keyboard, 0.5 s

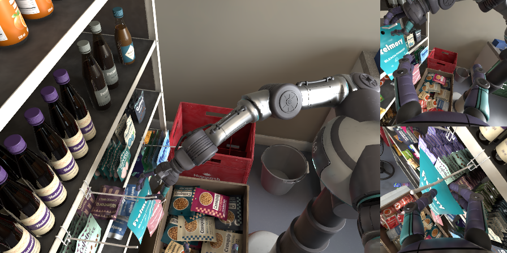R -107 613 325, -75 59 -32, -62 -44 65, 18, tips 0 -15 96, 8 14 97, -8 14 97. L 41 604 192, 1 18 98, 100 -9 0, 83, tips 0 50 96, 8 -49 97, -8 -49 97. Camera 1790, 0 76 65, 100 0 0

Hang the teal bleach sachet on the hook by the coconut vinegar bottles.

R> d28 r30 w17 i1 q1 z7 thumb 0 -4 0 index 0 4 0 middle 0 5 1
